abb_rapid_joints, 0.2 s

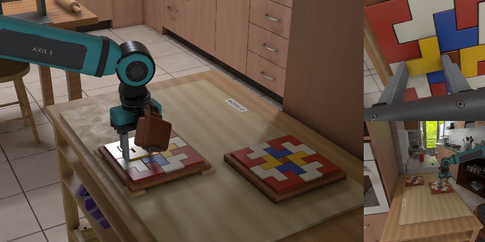R joints -5 5 103 0 72 75, 695 57 49, 0 0 -100, 94 35 0, 50. Camera 639 -1027 704, 13 87 -47, 99 -15 0
MoveAbsJ [-5.1,5.1,102.5,0.2,72.3,74.5], vmax, fine, tool0;
g_MoveTo 50.2;

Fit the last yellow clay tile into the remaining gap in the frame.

MoveAbsJ [-5.1,5.1,102.6,0.2,72.2,74.6], vmax, fine, tool0;
g_MoveTo 65.2;
